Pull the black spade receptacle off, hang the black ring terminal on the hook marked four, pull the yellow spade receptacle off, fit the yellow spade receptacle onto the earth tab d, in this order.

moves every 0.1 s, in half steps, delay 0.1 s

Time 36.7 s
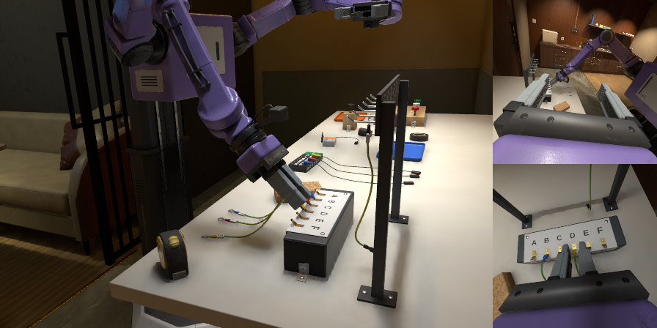C517 R527568416563572472458501409018e455461465 L575482530435507425424498566094e556462633

R472464515498498500508 L500500502
R454440521
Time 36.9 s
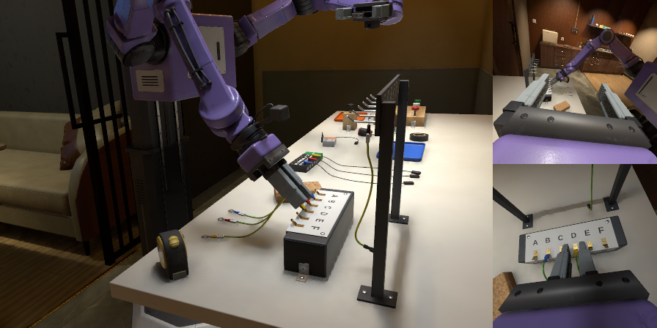C517 R527567417563572472458501409018e455460466 L576482530435507425424498565094e556462633

R441418526
R437404526 L498500500
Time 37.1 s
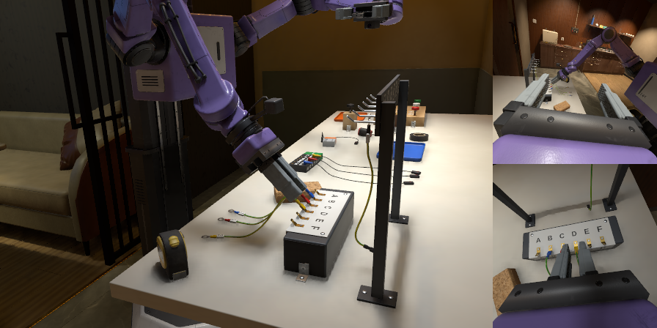C517 R523562419563572471459500409018e450452468 L576482530435507425424498565094e556462633

R447410523502502500540e409436527
R462428518502500500540e422456520
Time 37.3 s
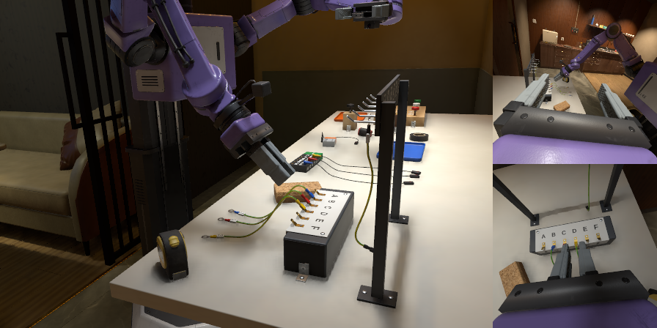C517 R518554421564572471459500409018e442446471 L576482530435507425424498565094e556462633

R477456512502500500531e446476513
Re469490505
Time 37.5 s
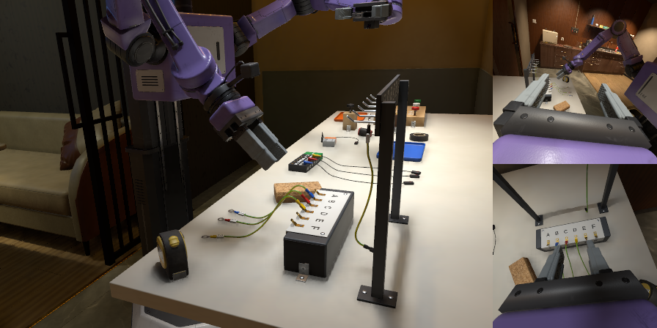C517 R514548423564572472459500409060e437443472 L575482530435507425424498565094e556462633

hold
hold
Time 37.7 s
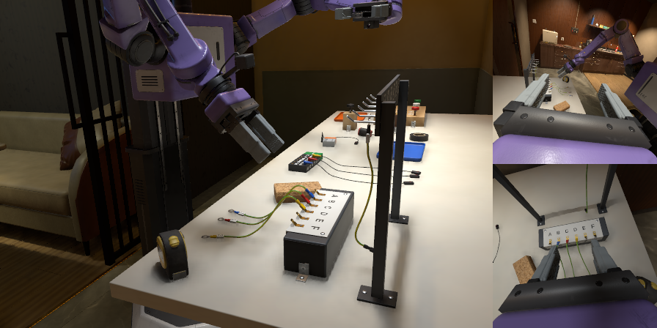C517 R514546423564572472459500409060e436443473 L575482530435507425424498565094e556462633

hold
hold
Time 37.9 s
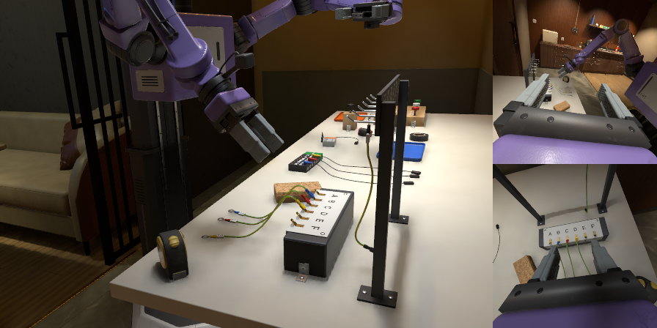C517 R514546423563572472459500409060e435443472 L576482530435507425424498565094e556462633

hold
hold
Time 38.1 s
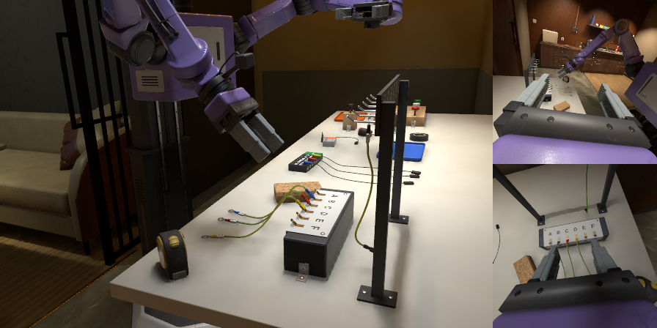C517 R514546423563572472459501409060e435443472 L575482530435507425424498565094e556462633

hold
hold
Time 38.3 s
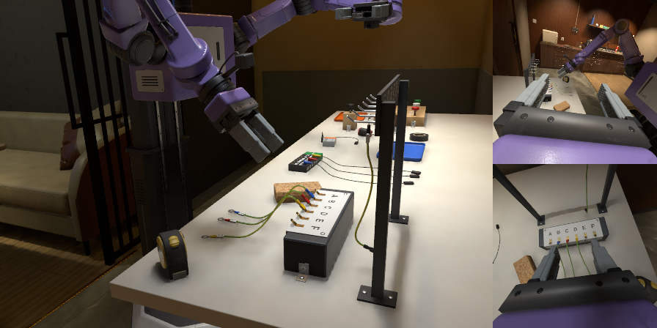C517 R514546423564572472459501409060e435443472 L575482530435507425424498565094e556462633

hold
hold
